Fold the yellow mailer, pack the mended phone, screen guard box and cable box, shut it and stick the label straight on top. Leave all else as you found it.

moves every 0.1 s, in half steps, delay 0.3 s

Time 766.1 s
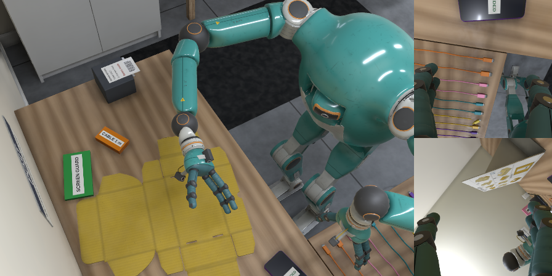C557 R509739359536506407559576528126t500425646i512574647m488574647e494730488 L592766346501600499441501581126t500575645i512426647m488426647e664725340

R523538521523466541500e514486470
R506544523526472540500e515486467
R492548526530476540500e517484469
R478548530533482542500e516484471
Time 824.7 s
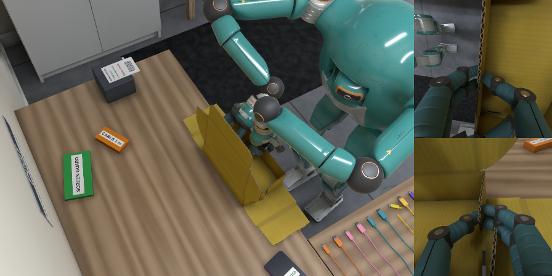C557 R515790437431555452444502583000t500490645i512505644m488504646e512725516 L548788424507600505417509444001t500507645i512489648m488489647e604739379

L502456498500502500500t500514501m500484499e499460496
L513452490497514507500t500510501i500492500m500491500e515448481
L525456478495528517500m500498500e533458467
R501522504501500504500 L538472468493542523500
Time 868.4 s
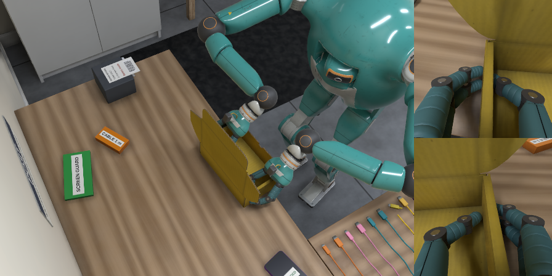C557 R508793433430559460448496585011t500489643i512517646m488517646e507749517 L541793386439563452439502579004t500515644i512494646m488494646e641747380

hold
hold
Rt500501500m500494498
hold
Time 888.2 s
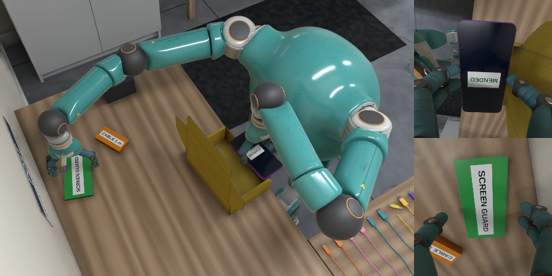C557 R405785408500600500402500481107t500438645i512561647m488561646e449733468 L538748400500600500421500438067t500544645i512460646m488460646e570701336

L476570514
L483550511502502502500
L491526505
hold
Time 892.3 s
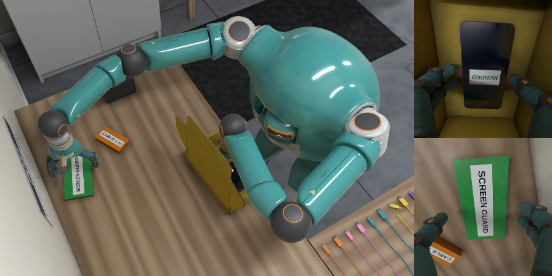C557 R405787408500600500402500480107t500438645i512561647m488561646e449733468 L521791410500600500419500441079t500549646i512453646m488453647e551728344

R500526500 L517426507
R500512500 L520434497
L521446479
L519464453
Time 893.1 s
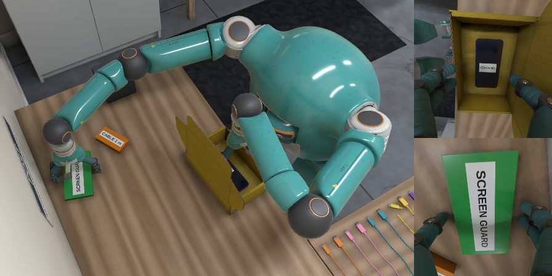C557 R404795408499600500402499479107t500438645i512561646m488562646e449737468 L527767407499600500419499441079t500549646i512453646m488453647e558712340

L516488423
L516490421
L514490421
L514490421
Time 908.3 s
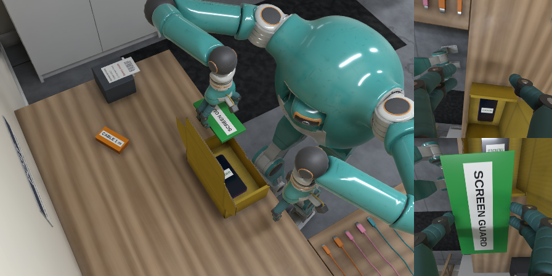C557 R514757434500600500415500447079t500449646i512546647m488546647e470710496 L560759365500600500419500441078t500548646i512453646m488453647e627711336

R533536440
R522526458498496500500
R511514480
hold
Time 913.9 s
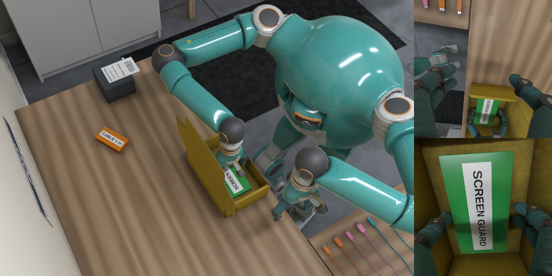C557 R520791408499600499413498451090t500446645i512553647m488553647e475732468 L560759365500600500419500441078t500548646i512453646m488453647e628711336

R507462503t500505500i500495500m500495500 L476500477
R509446505m500495500 L467502469
R511436506t500503500i500495500m500495500e502460498 L462502463
R518422513502502498500e504448499 L465500467
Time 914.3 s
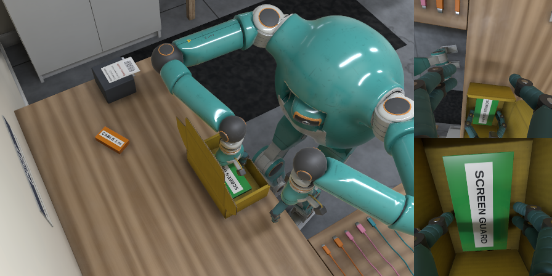C557 R520789408499600499413498451087t500448645i512551647m488551647e475731467 L559759363499600500419499441078t500548646i512453646m488453647e627712336

R522412525502508498500t500502500 L474500476
R506412540500524500500t500503500 L486500488
R484420553500540500500t500501500i500498500m500497500
R469424559500548500500t500505500i500494500m500494500
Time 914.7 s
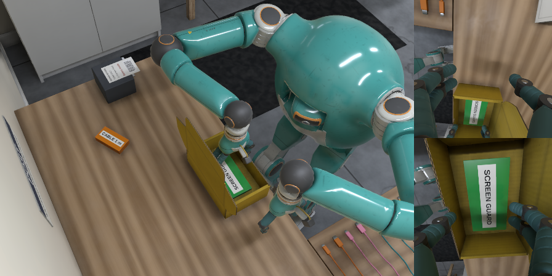C557 R523776410499600499412499452078t500451645i512546647m488546646e475722467 L552759357500600500419500441078t500548646i512453646m488453647e622713336

R463428562502552500500t500501500i500499500m500499500
R461430563502556500500i500501500m500502500
R461430561500556500500m500503500 L500500500
R457432559500556500500e501458583
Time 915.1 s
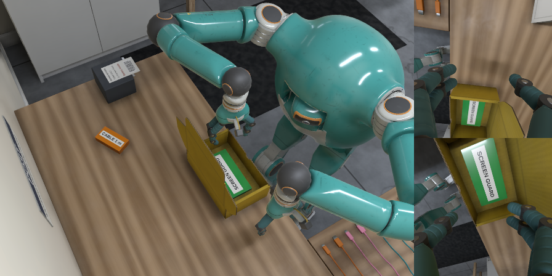C557 R520756422499600499402499481071t500454645i512543647m488542646e473711477 L550759355500600500419500441078t500548646i512453646m488453647e620713336

R450436554502556500500
R432446535502556500500
R413460515502558500500
R403470503500558500500
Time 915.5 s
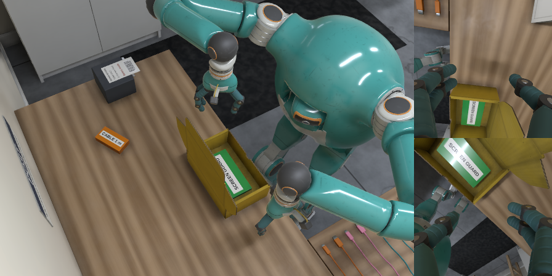C557 R511740436499600499403500524073t500454645i512544647m488545647e472702495 L550759355500600500419500441078t500548646i512453646m488453647e620713336

R403478499500556502500e506488527
R403496499500556502500e508484525
R405516500500558502500
R410540504500556502500
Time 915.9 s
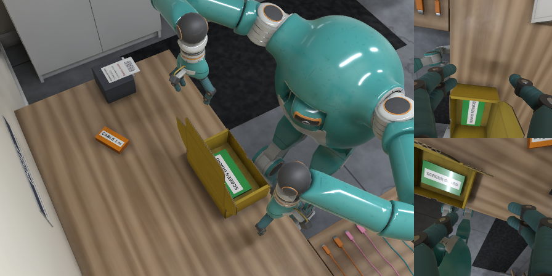C557 R492732439500600499423501563073t500454645i512544647m488545647e473700506 L550759355500600500419499441078t500548646i512453646m488453647e620713336

R416558507500554502500
R420562508498554502500
R420562508498556502500
R420564508500556500500
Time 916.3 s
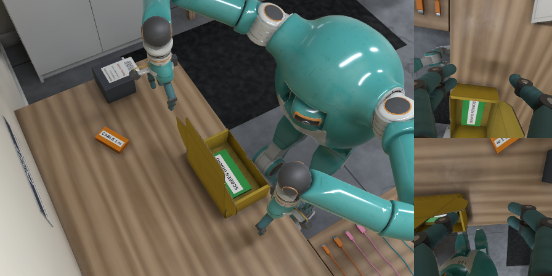C557 R474735440500600500452500588073t500454645i512544647m488545647e473700511 L550759355499600500419499441078t500548646i512453646m488453647e620713336

R420564506500554500500
R420564506500554502500
R420562506498554502500
R422564508498552502500
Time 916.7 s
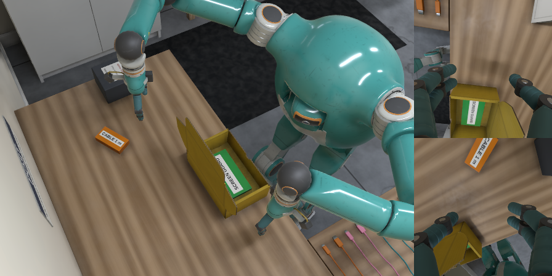C557 R456749442500600500492500600073t500454645i512544647m488545647e472706513 L550759355499600500419499441078t500548646i512453646m488453647e620713336

R428568507500550502500
R446576504500538502500
R468582503500522500500
R486570500
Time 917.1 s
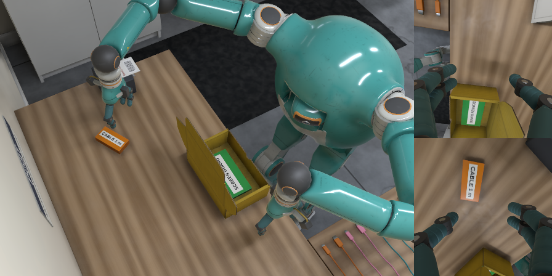C557 R436765444500600499537501593074t500454645i512544647m488545647e470711511 L550759355500600500419499441078t500548646i512453646m488453647e620713336

R496550501498502502500
R500526500
R502508500
hold
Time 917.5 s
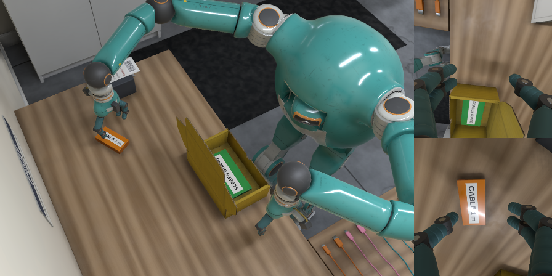C557 R430781444500600500551500586074t500454645i512544647m488545647e468718508 L550759355500600500419499441078t500548646i512453646m488453647e620713336

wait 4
R500498500
hold
hold
hold
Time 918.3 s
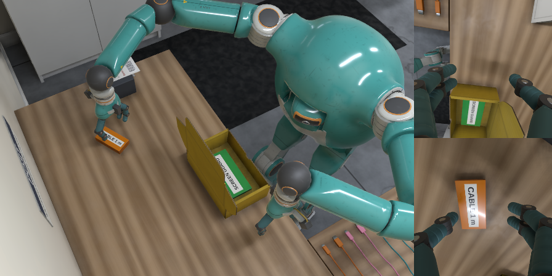C557 R430783444499600499551501586074t500454645i512544647m488545647e468719509 L550759355500600500419499441078t500548646i512453646m488453647e620713336

R491508483500504500500
R485516468500506500500
R488534474
R495546491500502500500
R500544500
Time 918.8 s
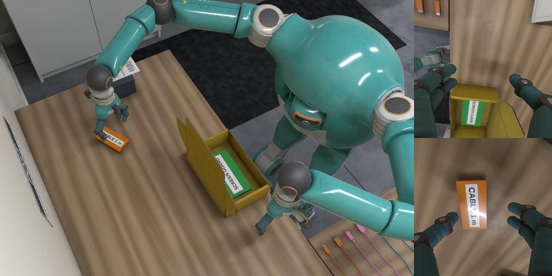C557 R429784443499600499552501585074t500454645i512544647m488545647e468720507 L550759355500600500419499441078t500548646i512453646m488453647e620713336

R500532500
R500518500
R500506500
hold
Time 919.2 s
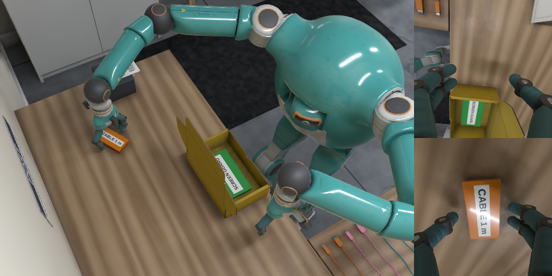C557 R427791440500600499554501584074t500454645i512544647m488545647e468724502 L550759355500600500419500441078t500548646i512453646m488453647e620713336

hold
Rt500505500i500496500m500496500
Ri500495500m500495500
Rt500505500i500495500m500495500
Rt500505500i500495500m500495500
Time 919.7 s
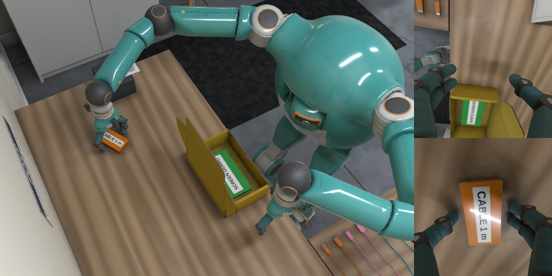C557 R427794440499600499554501584074t500454645i512544647m488545647e467725502 L550759355500600500419499441078t500548646i512453646m488453647e620713336

Rt500505500i500495500m500495500
Rt500505500i500495500m500495500
Rt500505500i500495500m500495500
Rt500505500i500495500m500495500
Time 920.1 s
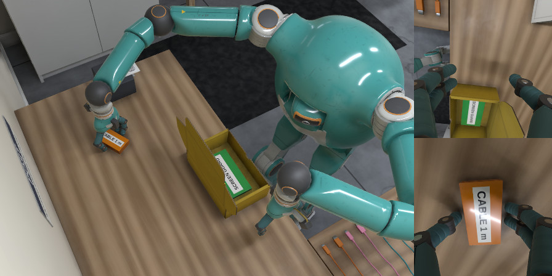C557 R427794440499600499554501584061t500460645i512539647m488539647e467725502 L550759355500600500419499441078t500548646i512453646m488453647e620713336

Rt500505500i500495500m500495500
Rt500505500i500495500m500495500
Rt500502500i500499500m500499500
Rt500506499i500496499m500496499
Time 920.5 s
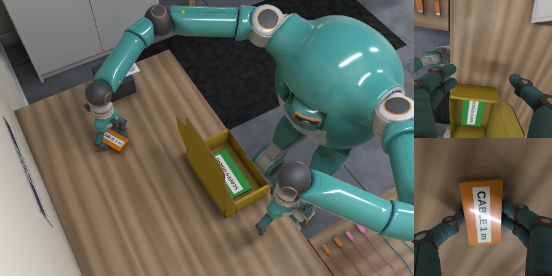C557 R427794440499600499554501584050t500466645i512533647m488533647e467725502 L550759355500600500419499441078t500548646i512453646m488453647e620713336

Rt500510498i500493499m500493499
Rt500512497i500491498m500492498
Rt500512497i500490498m500491498
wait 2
R500482500
R500464500
R500446500
R502434500
R502418502e505458503
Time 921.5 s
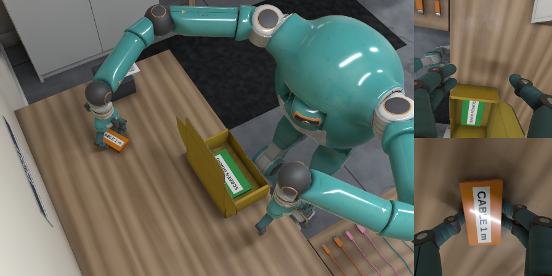C557 R427793440499600499554501584047t500468645i512532647m488532646e467725503 L550759355500600500419500441078t500548646i512453646m488453647e620713336

R509408507502502500500
R534424525502506500500
R560452545500508500500
R574468559500510500500
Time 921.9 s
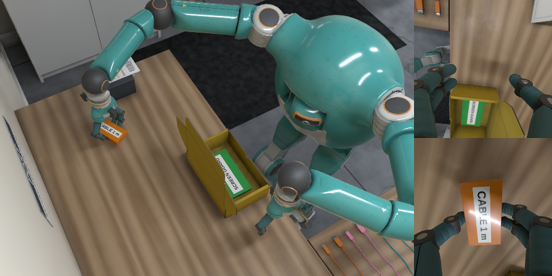C557 R428779440499600499554501584047t500468645i512532647m488532646e468718503 L550759355500600500419500441078t500548646i512453646m488453647e620713336

R580480562500512498500
R584488562500512498500
R586488558500512498500
R592490543500512498500
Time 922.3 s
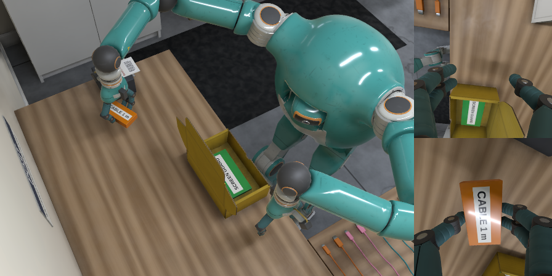C557 R439766448498600500558501581047t500468645i512532647m488532646e471711517 L550759355500600500419500441078t500548646i512453646m488453647e620713336

R597492524500512498500
R602496503502512498500
R601498486502510498500
R602500478500510498500
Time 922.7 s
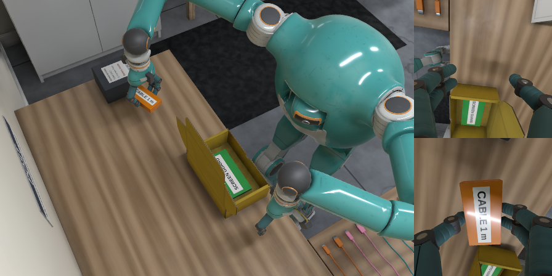C557 R458763460498600499565502576047t500468645i512532647m488532646e477708533 L550759355500600500419500441078t500548646i512453646m488453647e620713336

R602500476500512498500e490494471
R601500472500512498500e486490451
R596500467500512500500e480494438
R583504449500512500500e477494415
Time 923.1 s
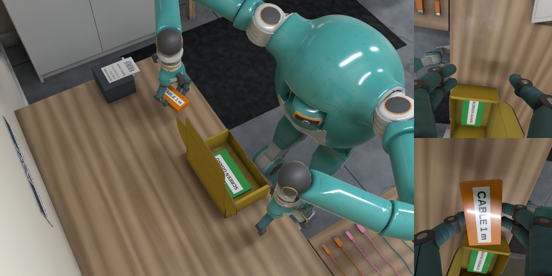C557 R481763458499600499571501570047t500468645i512532647m488532646e477707533 L550759355500600500419500441078t500548646i512453646m488453647e620713336

R570510431500512498500
R560510418500512498500
R553512413500512500500
R553512413500512500500
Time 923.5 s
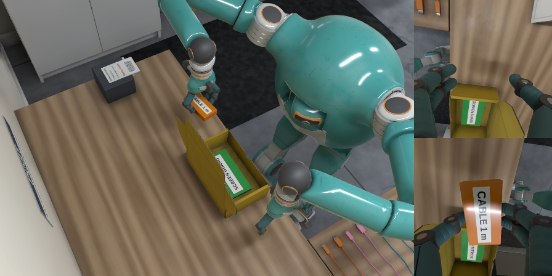C557 R499763452498600499577502564047t500468645i512532647m488532646e473705519 L550759355499600500419499441078t500548646i512453646m488453647e620713336

R553512413500510500500e515498386
R551512413500510500500
R548510418498510500500
R539508435498508498500
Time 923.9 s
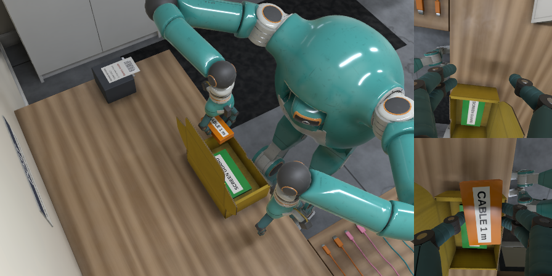C557 R514766431499600500583501556047t500468645i512532647m488532646e471706492 L550759355500600500419500441078t500548646i512453646m488453647e620713336

R526506456498506498500
R513504478
hold
hold
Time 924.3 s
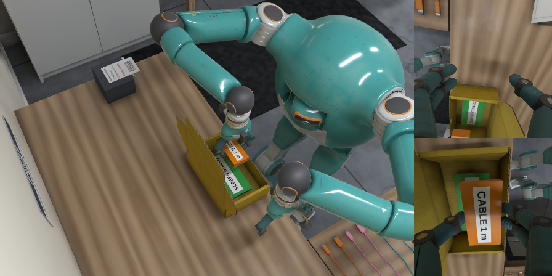C557 R524768414499600500587501550047t500468645i512532647m488532646e476707471 L550759355500600500419500441078t500548646i512453646m488453647e620713336

hold
hold
R497518494
R494536489500502500500
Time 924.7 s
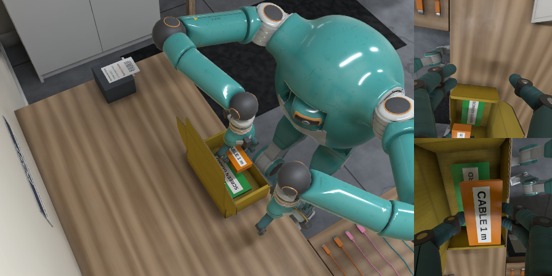C557 R526769411500600499587501549047t500468645i512532647m488532646e478707468 L550759355500600500419499441078t500548646i512453646m488453647e620713336

R492548485
R489552483
R488550488
R489544492
